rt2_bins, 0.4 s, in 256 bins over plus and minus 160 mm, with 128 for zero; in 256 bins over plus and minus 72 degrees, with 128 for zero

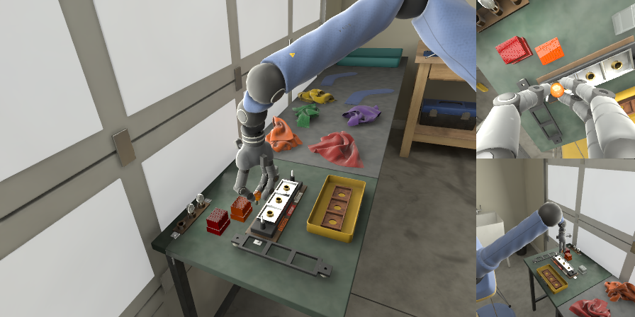R 769 -64 919, 2 -1 -100, -38 -93 0, 13, tips 0 -19 176, 15 18 178, -15 16 177. Base. Camera 373 521 1465, 52 -68 -51, -82 -57 -9

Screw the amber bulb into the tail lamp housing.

0 109 116 110 128 128 135 255 128 125 129 128 130 129 128 130 129 128 128 128
